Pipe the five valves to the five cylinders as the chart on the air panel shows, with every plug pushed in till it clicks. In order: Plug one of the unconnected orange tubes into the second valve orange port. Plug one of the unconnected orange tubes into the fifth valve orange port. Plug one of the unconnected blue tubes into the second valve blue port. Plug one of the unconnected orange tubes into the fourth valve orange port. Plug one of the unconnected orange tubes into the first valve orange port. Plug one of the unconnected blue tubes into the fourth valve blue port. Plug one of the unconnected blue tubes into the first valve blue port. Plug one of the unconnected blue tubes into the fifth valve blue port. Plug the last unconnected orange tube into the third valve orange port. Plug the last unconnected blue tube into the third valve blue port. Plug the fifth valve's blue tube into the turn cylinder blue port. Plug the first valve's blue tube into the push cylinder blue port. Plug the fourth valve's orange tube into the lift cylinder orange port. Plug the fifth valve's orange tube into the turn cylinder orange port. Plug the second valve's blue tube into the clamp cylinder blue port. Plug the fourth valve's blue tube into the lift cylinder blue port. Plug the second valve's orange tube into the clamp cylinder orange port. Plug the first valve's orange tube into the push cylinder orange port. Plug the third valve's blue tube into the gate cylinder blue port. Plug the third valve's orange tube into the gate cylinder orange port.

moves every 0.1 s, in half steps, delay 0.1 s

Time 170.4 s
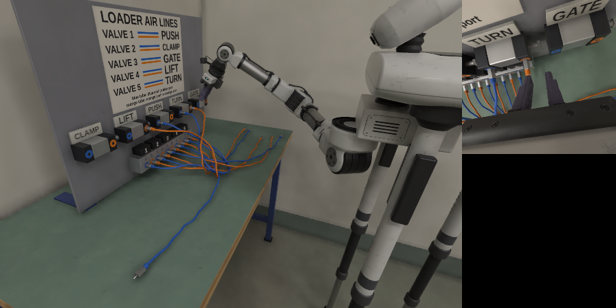C526 R474561527455586523544500590023e577559504

R585494570499538498500e559488505
R579498577499538498500e549490503
R576498580500538500500e542492501
R573498584500538500500e537494499
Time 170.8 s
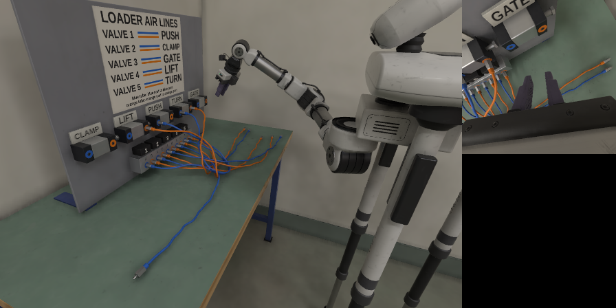C526 R492560542463587533567500575023e589557505

R570500585500538500500e528494499
R569504588500540500500e519492498
R567516584501540497500e519498498
R565530581501538497500e518506501
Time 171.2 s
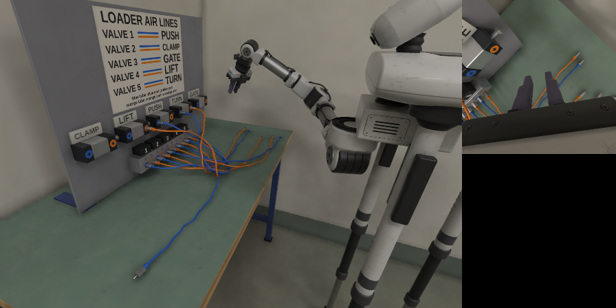C526 R507561560473587542585501553023e594556504

R560548574502538499500e519518505
R556564565500538500500e518526505
R550576555500538500500
R541586545502538499500
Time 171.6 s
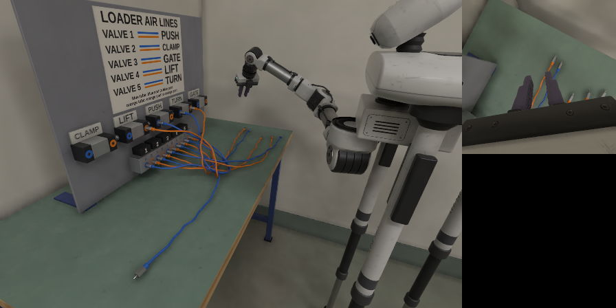C526 R520572575486587548596500527023e597561505

R536594537502538499500
R530600529500538500500e505542507
R525596522500538500500e500538504
R519586514502538499500e491536504
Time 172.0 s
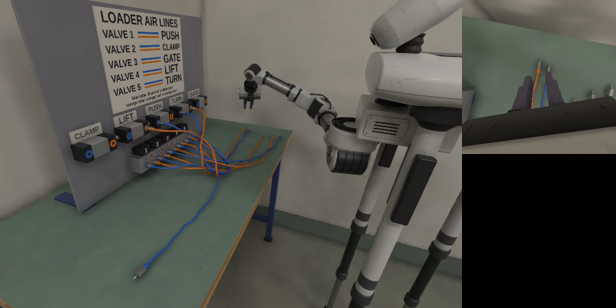C526 R527592582500587550600500499023e598570507

R515572509502536499500e486532504
R511556504500530500500e486522502
R507534501500520500500e490514502
R503516501
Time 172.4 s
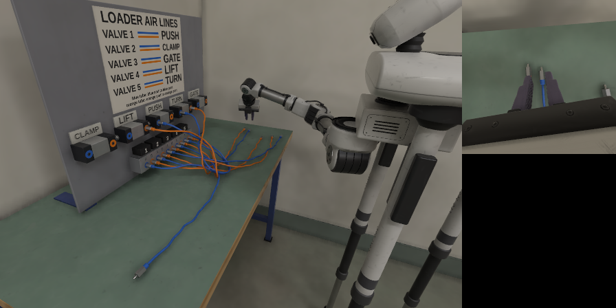C526 R530606584512587548597500475023e595576507

hold
hold
hold
R498514501500502500500
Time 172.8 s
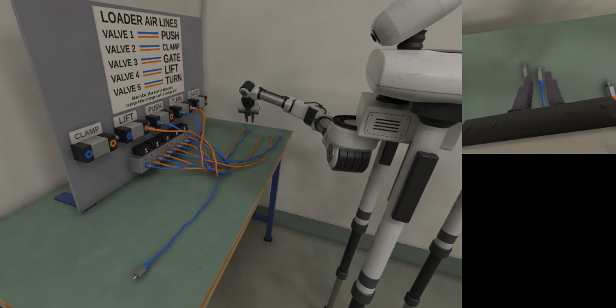C526 R530607585513587548596500474023e595576507

R499530503
R498544505500504500500
R500546504500506500500
R499546503500506500500
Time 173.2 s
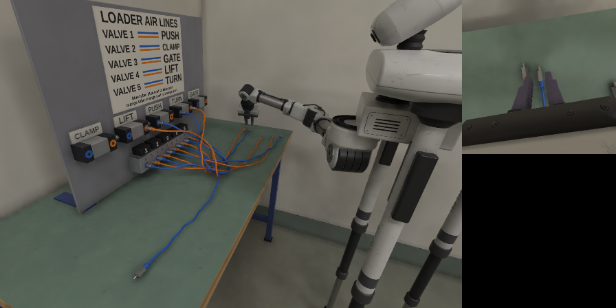C526 R530613585514587548596500471023e594580508

R500542500500506500500
R500532500
R500522500500502500500e500504500
R500510500500502500500
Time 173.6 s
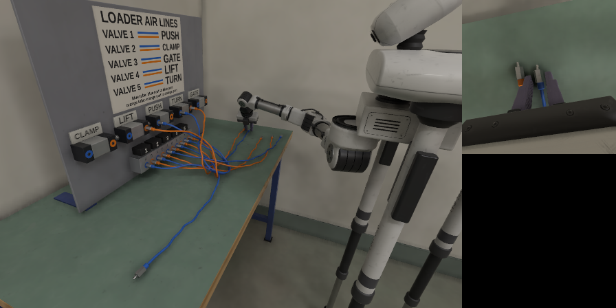C526 R530621586516587547595500468023e594584507

hold
hold
R500506500500500500478
hold
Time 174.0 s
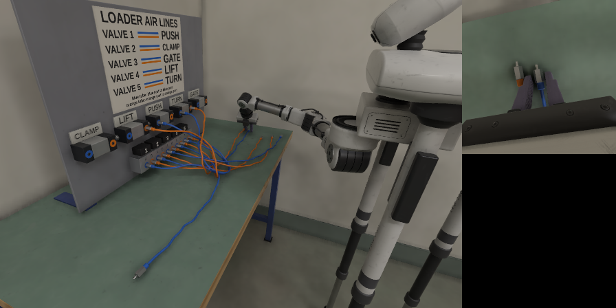C526 R530622585516586548594501467023e594583507

hold
hold
hold
hold
R500496496
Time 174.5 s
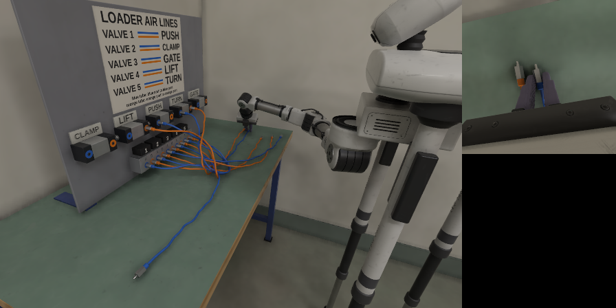C526 R529622585516586548595501467015e594583507

R495478489
R489454479499498498500
R480436469500492500500
R473426457498486501500
